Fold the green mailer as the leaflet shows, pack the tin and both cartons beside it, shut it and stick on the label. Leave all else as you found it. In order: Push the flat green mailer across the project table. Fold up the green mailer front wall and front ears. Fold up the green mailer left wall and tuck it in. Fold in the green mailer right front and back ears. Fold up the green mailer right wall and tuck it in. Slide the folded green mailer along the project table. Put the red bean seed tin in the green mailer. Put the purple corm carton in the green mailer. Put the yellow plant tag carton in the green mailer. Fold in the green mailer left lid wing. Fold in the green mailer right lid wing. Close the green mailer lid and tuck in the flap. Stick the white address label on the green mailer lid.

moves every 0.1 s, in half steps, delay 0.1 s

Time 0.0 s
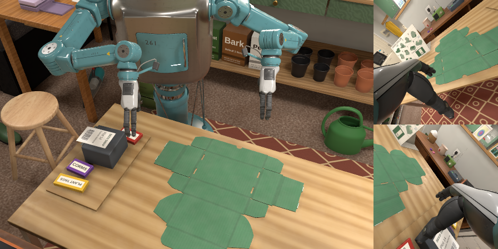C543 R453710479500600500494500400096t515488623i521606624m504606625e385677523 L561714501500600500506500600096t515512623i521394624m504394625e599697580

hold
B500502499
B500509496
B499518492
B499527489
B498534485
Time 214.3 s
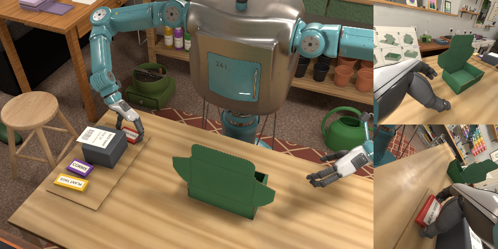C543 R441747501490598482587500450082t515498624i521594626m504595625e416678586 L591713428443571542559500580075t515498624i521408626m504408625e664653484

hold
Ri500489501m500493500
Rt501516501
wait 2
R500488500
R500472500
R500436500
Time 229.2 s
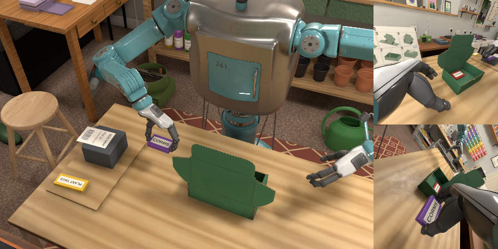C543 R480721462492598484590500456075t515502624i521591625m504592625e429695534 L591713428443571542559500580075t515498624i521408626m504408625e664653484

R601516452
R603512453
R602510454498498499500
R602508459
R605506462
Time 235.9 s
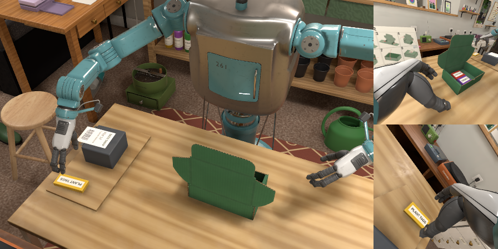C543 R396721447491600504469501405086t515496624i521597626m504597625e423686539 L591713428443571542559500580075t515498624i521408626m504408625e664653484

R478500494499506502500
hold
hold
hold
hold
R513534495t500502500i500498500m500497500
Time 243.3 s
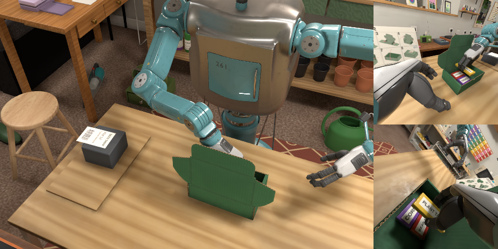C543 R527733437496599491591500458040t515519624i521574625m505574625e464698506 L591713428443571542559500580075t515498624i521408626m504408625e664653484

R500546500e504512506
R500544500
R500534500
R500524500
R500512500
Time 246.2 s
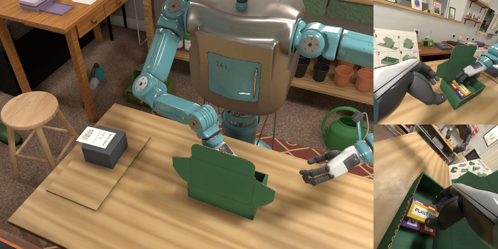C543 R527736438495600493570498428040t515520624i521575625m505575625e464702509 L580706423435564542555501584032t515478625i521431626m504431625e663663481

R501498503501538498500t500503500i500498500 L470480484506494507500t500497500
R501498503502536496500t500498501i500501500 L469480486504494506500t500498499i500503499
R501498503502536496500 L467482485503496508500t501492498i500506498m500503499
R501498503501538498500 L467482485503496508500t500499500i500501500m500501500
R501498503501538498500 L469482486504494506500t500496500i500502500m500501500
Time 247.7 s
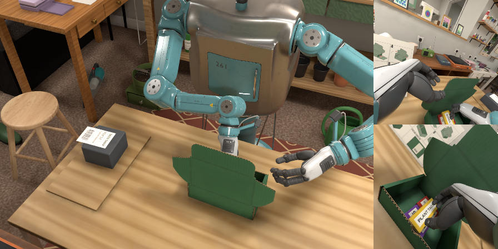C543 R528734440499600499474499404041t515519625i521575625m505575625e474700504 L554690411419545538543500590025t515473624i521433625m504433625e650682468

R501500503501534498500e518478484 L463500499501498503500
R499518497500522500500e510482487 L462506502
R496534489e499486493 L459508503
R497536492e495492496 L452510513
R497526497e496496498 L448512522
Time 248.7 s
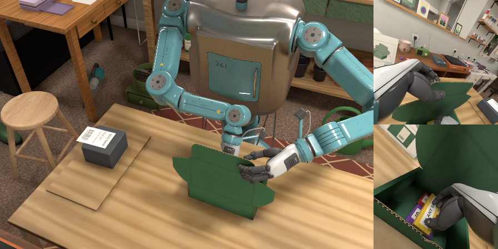C543 R527741439500600500458500409041t515519624i521575625m505575625e475694501 L535692416419544538542500591025t515473624i521433625m504433625e642686462

hold
Rt501500500
hold
hold
Ri499499500 L502500496
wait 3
Lt500495500i500505500m500505500
hold
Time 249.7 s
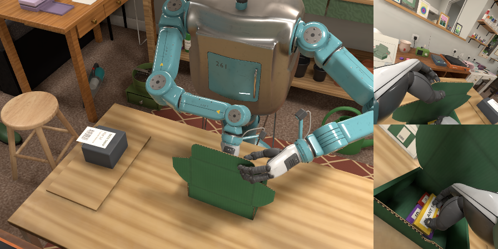C543 R527741439500600499458500409041t515519624i521574625m505575625e475694501 L535692415419544538542500591025t515473624i521433625m504433625e642686462

Ri501500500 Lt500495500i500505500m500505500
Rt502501500 Lt500496500i500505500m500505500
Lt500496500i500505500m500505500
Lt499496500i500506500m500505500
Lt499496500i500506500m500505500
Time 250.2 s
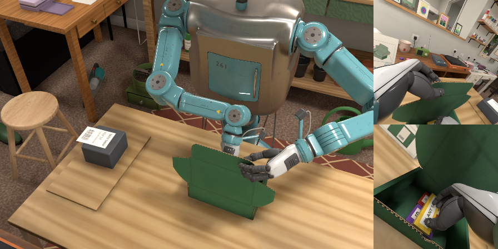C543 R527742439500600500458500409041t515519624i521574625m505575625e475694501 L535692415419544538542500591009t516466624i521441626m504442625e642686462

Lt500496500i500506500m500505500
Lt500495500i500506500m500505500
Lt500495500m500504500
Lt500496498i500504498m500501499
Lt501490496i500507497m501502498
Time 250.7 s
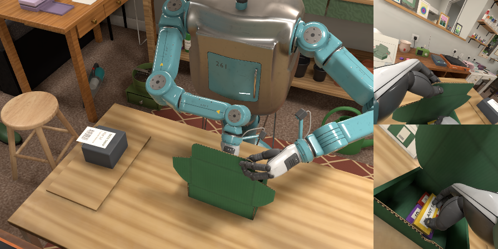C543 R527742439500600500458500409041t515519624i521574625m505575625e475694501 L535692415418544538542500591000t515462625i521447626m504447626e642686462

Lt502484493i499510495m501504497
hold
Ri499499501 Li499511496m500505498
L501500498497500501500
L502502501486500507500
Rt501501501 L504502506474500513500
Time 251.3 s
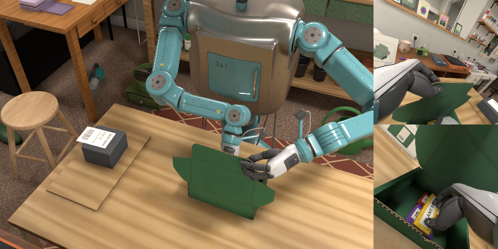C543 R527741438500600499458499409040t516519624i521573626m505575625e475694501 L535692415418544537542502591000t515461624i522448626m504448625e642687463

Ri500501500 L505504509468500516500
L505506509466500517500
L503506508467500515500
Rt500499500i500501499 L503506508467500515500
L502508510467502515500
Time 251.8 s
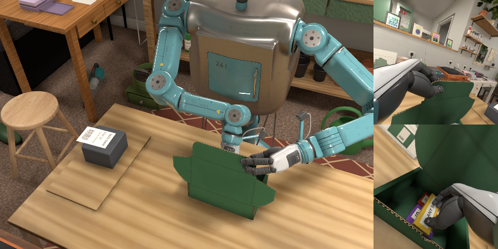C543 R527741439500600499458500409039t516520625i521574626m505575625e475694501 L536692417412541524539534585000t517461624i522447626m504450624e645695469

Ri501500499 L500512509467502515500t499485495i498513494m500501499
L501514507464500516500
L501518507464500516500
Rt499498500i500500501 L501520507467502515500t497487495
L502524510467502515500
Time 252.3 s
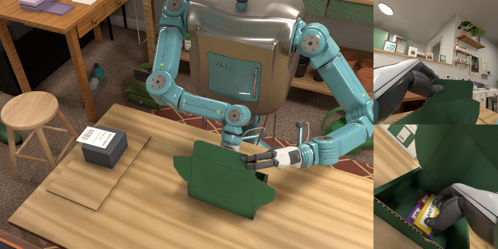C543 R527741439501600500458500409039t516520625i522574625m505575625e475694501 L537693419406532511531567567000t520458624i523443627m504450624e635715480

L505530518467500515500t494489496
L511534529467500515500
R498510499502500501500t499498500 L516540538465500515500t492492497
Rt499497500 L516544542465500515500e458542562
L518544543467502514500t496491496i497518494m500504498e463532556
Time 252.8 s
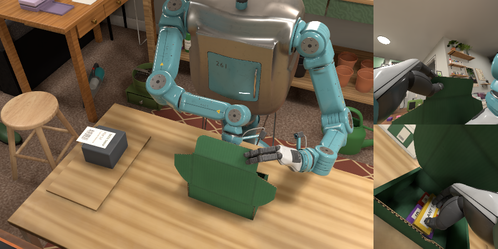C543 R527741439501600500458500409040t516520624i521574626m505575625e475694501 L541698426402521503520587545000t521455623i523442627m504448625e622729496

R499510502i499501500 L517544541467502514500e461526548
L507542519467500515500e452520522
L494538493467500515500e446510488
L480534462468500512500m501509496
L468532439472502509500i497515494
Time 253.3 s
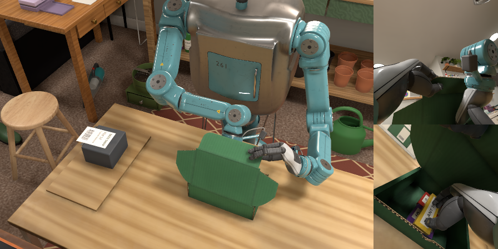C543 R527741439500600499458500409040t515519624i521574625m505575625e475694501 L543704431400507498506598516000t519456623i523444627m503443626e609733498

Rt499498500 L460536420478502510500i498513495m501511495
L458538415484502506500t501488495i498511496
L470530445493500501500
L490516484i499509496
L511502529508502493500
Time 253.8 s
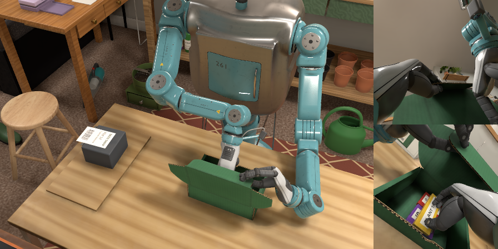C543 R527742439500600499458500409041t515519624i521574625m505575625e475694501 L536709415400498497498600499001t515458623i521446626m503438628e597727480

L525492560514502489500
Ri501501500 L535490578518502489500t504487495i499509497m502515494e564536591
L533488577520502489500
L519480546525502489500t504487495m502517493
Rt500499500 L501472512527502490500
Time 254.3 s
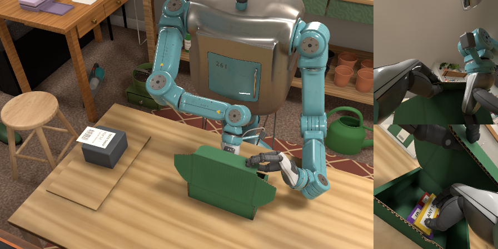C543 R527742439500600499458500409041t515519624i521574625m505575625e475694501 L543705430400506497506599512000t517459624i522446626m504442627e610734499

Rt500504500i500497500m500499500 L495480498519502493500
Rt501509499i500495499m500498500 L496492498t503486494m499510495
hold
Rm500498500
Rt500503500i500500501
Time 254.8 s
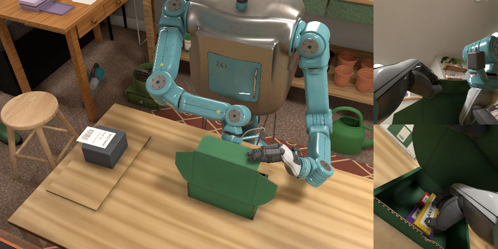C543 R527742439500600500458500409033t516524624i521569624m505573625e475694501 L542702430401510499510597522000t518459623i522446626m503446626e613733499

Rt500499501i500503501m500500501 Lt502493498i499505499m501504498
Rt500498501 Lt501500500i501500500m501500500
Rt500497500i500504500 Lt500501500i500499500m500499500
Lt500501500i500498500m500499500
Rt500496500 Lt500502500m500498500
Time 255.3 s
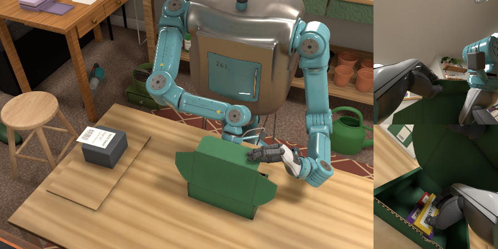C543 R527742438500600500458500409033t516524624i521572625m505572625e475694501 L542702430401510499510597522001t518460624i522444627m503444626e613733499

Lt500503500i500497500m500498500
Lt499507500i500492498m500493499
Lt498506500i499491498
Ri500501501 Li499493498m501496499
Lt498503501i500498499m501500500
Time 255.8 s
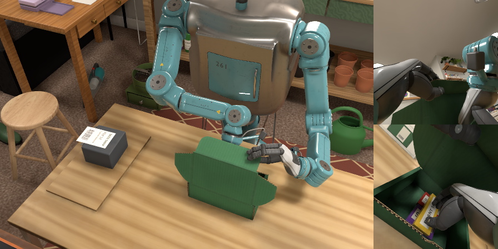C543 R527742438500600499458500409035t516523623i521572625m505572625e475694501 L542702430401510499510597522016t516467624i521435625m503437625e613733499

Li500502501
Rm499502500 Li500503501
Lm500502500
Li500502500
Li500502500
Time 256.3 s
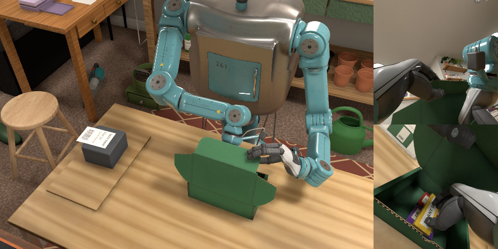C543 R527742438500600499458499409037t516521624i521572625m504574625e475694501 L542702430401510499510597522017t515469625i521436626m504437626e613733499

Lm500501499
hold
Li500502499
L510500498t500496500
L549492498t500495499i500504499m500501500
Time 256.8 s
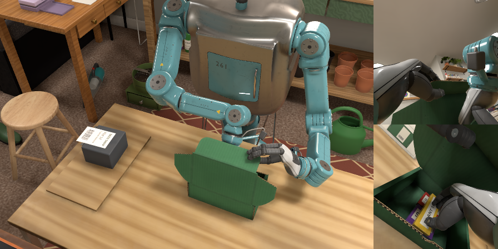C543 R527742438500600499458499409037t516521624i521572625m504574625e475694501 L542702430401510499510597522016t515469625i521438625m504438625e613733499

L586486495502502496500t501491497i500506498m500503499
L582488485509504491500t501487495i500509497m500504498e566478491
L557494471518504484500t501487495i500508497m500505498
L537502462525506479500t501492497
L526504457527508475500t499508504i500495503m500499502
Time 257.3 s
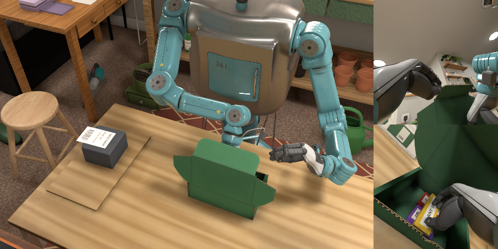C543 R527742438500600499458499409037t516521624i521572625m504574625e475695501 L559700426402519503519594530000t516456621i521446623m504443623e628727496

L522506453528508473500t500508503i500495502m500496502
L522508453528506473500t500505502i500498501m500498501
L521508455528506473500t500504501i500500501m500500501
L521508455528508473500
L522508453528508473500
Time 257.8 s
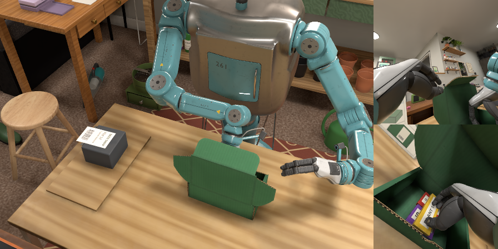C543 R527742438500600499458499409037t516521624i521572625m504574625e475695501 L565702415409539517542576550007t515464624i521442626m504441625e638714482

L519508454528506473500
L506510459529506471500
L494514464529506471500
L484518468528506473500
L478520470528506473500
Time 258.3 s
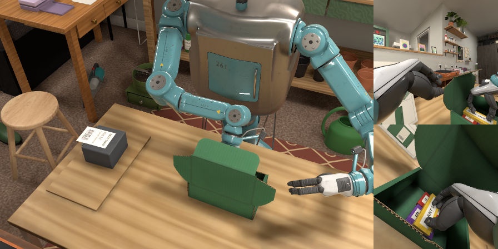C543 R527742438500600499458499409037t516521624i521572625m504574625e475695501 L568706405423553535561548563008t515465624i521442626m504441626e637702468

L476520471528508473500
L478522472528508473500
L477522469526506472500
L477522469526506472500
L477522469528508473500
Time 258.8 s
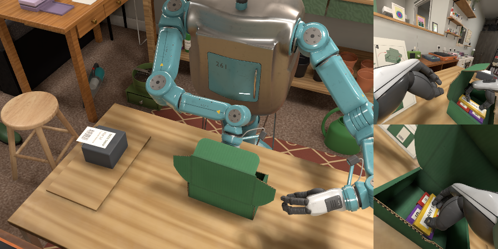C543 R527742438500600499458499409037t516521624i521572625m504574625e475695501 L562712399439558554573515566008t515465624i521442626m504441626e623693455

L471522478525506474500
L449524501517504481500
L437524522509502489500
L456516519
hold
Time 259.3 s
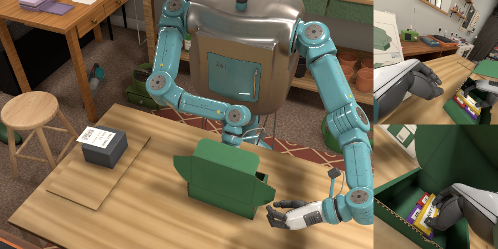C543 R527742438500600499458499409037t516521624i521572625m504574625e475695501 L551717399452556567577492563008t515465624i521442626m504441626e611690450

L498502499
hold
Lt500499500i500501500m500501500
L495500506t500495500i500507500m500506500
L490500517e522510510
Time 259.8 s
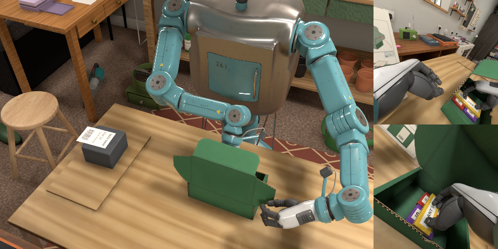C543 R527742438500600499458499409037t516521624i521572625m504574625e475695501 L550717400451557566577492563003t515462624i521445627m504444626e612690450

L499502530500494500500t500495500i500506499m500506500
L519504544501482503500t500495500
L528506550503472503500t500496499i499504499m500502499
L525506551504466506500t501491497i499507497m500504498
L515506544504464506500t500498499i500504498m500502499
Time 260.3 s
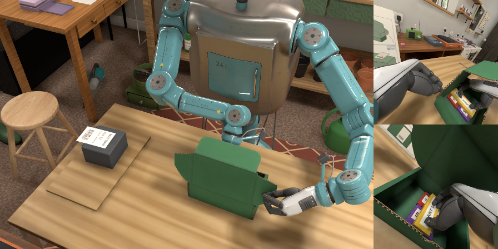C543 R527742438500600499458499409037t516521624i521572625m504574625e475694501 L553718410439555557564492576000t514457624i521448626m504449625e634698463

L505504537504462506500t501498499i500504498
L498504534502462505500
L494504537502462505500t502496499i499506498m500502499e564470543
L490504535502462505500t502490496i499510496m501504498
L485502528504462506500t502488495i499512496m501505498
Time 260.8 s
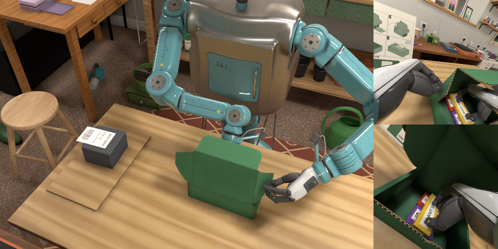C543 R527742438500600499458499409037t515521624i521572625m504574625e475695501 L553719418421551533534493594000t514456623i522448626m504450625e652692475

L477500522503466508500t502493497i499509497m500504498e517492516
L468498516499470511500t501502500i499503499m500501500e495542526
L462496511499468513500t501495498i498506497m500502499
L461498504499464513500t502488495i498510496m500504498
L459500494499462513500t502486495i499510496
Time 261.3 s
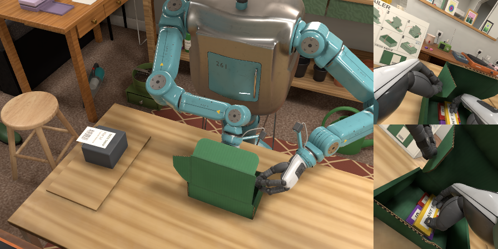C543 R527742439500600499458499409037t515521624i521572625m504574625e475694501 L545718421410543507505494600000t514457623i521450625m504451625e649704483

L457504485498462514500t503486495i499510496
L454500477498466514500m501503498
L452488469498474510500
L458482467498484504500t502493498i499505498m501501499
L475488478499492502500t501500500i499501500m500499501
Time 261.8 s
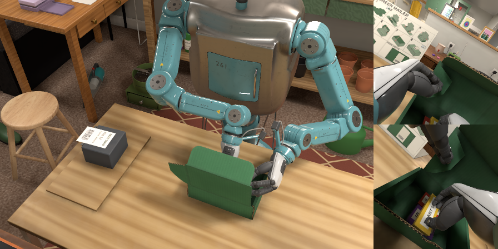C543 R527742438500600499458499409037t516521624i521573625m504574625e475694501 L534715415407534484481495598000t514456623i522450625m504451624e627725490

hold
Li500502499m500499500
Lt501499499i500502499m500499500
hold
Lt501498499
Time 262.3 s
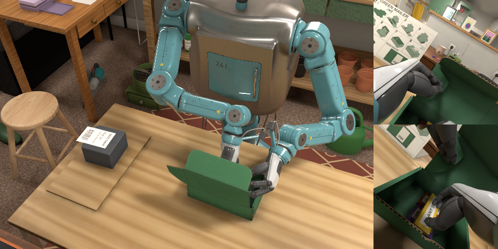C543 R527742438500600499458499409038t516521624i521574625m504574625e475694501 L533715414407534482480495598000t514460624i522452625m504451624e625726490

L496502494
L493504490
L493504490i500499500m500499500
Lt500498499
L515504505502510496500i501498500
L541510521502524490500
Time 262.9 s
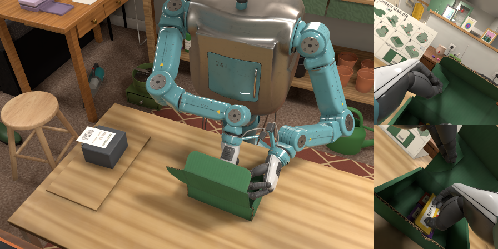C543 R527742438500600499458499409038t516521624i521574626m504574625e475694501 L533715413407534483480495598000t514460624i521452625m504452624e627724488

L559514529502534486500
L563514531503538484500
L553512520502538486500
L540508503501536487500
L535506490501534489500
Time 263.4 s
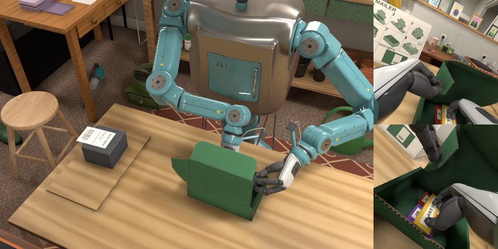C543 R527742438500600499458499409038t516521624i521574626m504574625e475694501 L546718421411545511510494599000t513460623i522452625m504451624e652698480

R499510502 L535506485501530489500
L540502485500526491500
L560492484500518496500
L581482482
L559486487
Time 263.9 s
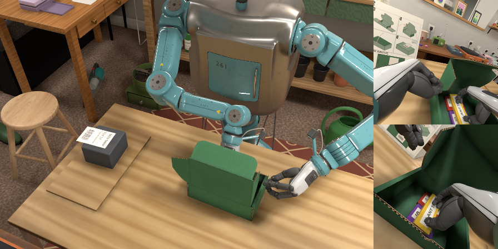C543 R527742438500600499458499409038t516521624i521574625m504574625e475694501 L559718418419551530531493595000t513460623i522452625m504450624e657684478

L522494495500502500500
hold
hold
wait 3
L497502501
hold
